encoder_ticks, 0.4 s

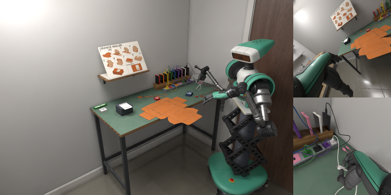R joints 7 14 53 119 -13 -97 65, 283 -639 928, 37 -11 -92, -40 -91 -5, 2, tips 18 35 106, 19 59 107, 6 45 63, -10 43 56, -22 42 51. L joints 7 48 45 132 85 -96 -6, 370 341 1129, 24 -13 -96, -84 46 -27, 96, tips 15 12 123, 21 -106 124, 4 -106 125, -13 -107 122, -28 -104 102. Torso joints 273. Base. Camera 729 1566 1763, 5 -91 -42, -100 -4 -4
2127,2212,2649,3398,1895,947,2785,2,18,35,106,19,59,107,6,45,63,-10,43,56,-22,42,51,2131,2591,2555,3552,3016,951,1976,96,15,12,123,21,-106,124,4,-106,125,-13,-107,122,-28,-104,102,273,0,0,2048

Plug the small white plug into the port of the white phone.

2107,2216,2744,3375,1783,931,2898,0,19,42,103,20,53,104,6,45,64,-11,43,56,-22,42,51,2132,2592,2555,3551,3016,952,1976,96,15,12,123,21,-106,124,4,-106,125,-13,-107,122,-28,-104,102,272,0,0,2048
